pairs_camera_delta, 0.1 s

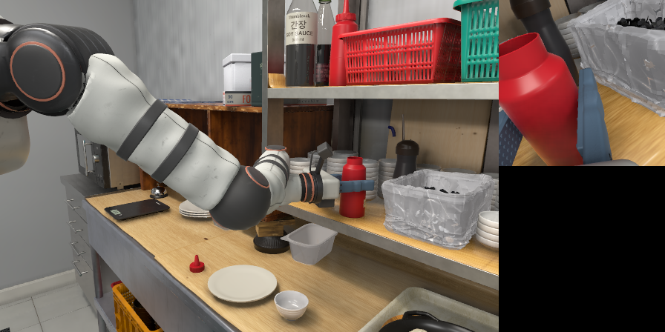R 258 41 769, 99 -4 15, 16 20 -97, 52. Camera 464, 0 -98 -20

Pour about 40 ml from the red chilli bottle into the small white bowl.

position x=+0 y=+1 z=+1 rotation rx=-0.1 ry=-0.2 rz=+0.1 grip=-4
